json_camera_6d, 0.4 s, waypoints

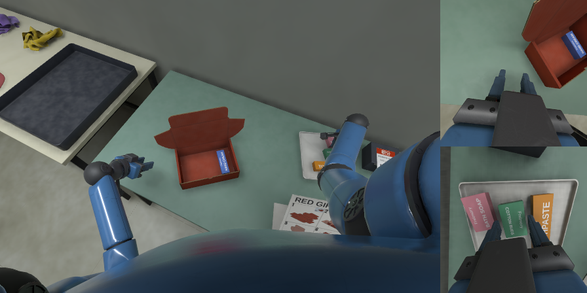R 534 22 962, 17 47 87, 6 87 -49, 59. L -297 66 844, 30 -7 95, 89 38 -26, 35. Base. Head -12 61. Camera 903, 0 -48 -88
{"right": {"position": [0.534, 0.022, 0.962], "rotation": [0.984, -0.129, -0.119, 0.056, 0.872, -0.487], "gripper": 0.059}, "left": {"position": [-0.297, 0.066, 0.844], "rotation": [0.343, -0.922, -0.179, 0.889, 0.381, -0.255], "gripper": 0.035}, "base": [0.000, 0.000, 0.000], "head": [-0.210, 1.066]}

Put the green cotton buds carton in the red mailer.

{"right": {"position": [0.534, 0.033, 0.984], "rotation": [0.984, -0.135, -0.120, 0.062, 0.876, -0.478], "gripper": 0.051}, "left": {"position": [-0.297, 0.066, 0.844], "rotation": [0.344, -0.922, -0.179, 0.889, 0.381, -0.255], "gripper": 0.035}, "base": [0.000, 0.000, 0.000], "head": [-0.210, 1.066]}
